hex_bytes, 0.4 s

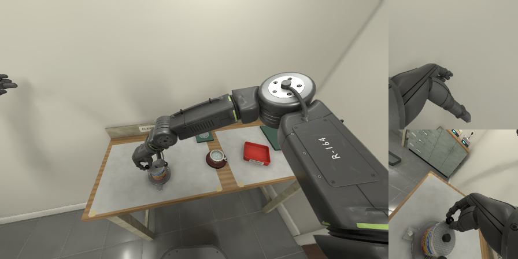R -177 436 256, 0 100 0, -100 0 5, 0, tips 3 32 104, 21 47 106, 6 38 58, -8 34 53, -18 34 47. L -514 152 348, 55 22 81, 83 -3 -56, 81, tips 13 10 103, 18 -89 104, 3 -90 105, -11 -90 102, -24 -88 86. Base. Camera 518, 0 69 72, 100 0 0

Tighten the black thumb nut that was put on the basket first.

800800800800800800E657FD76780D7F289B816800800800800800800800800800800800800800800800000800800800800800800800800800800800800800800800800800800
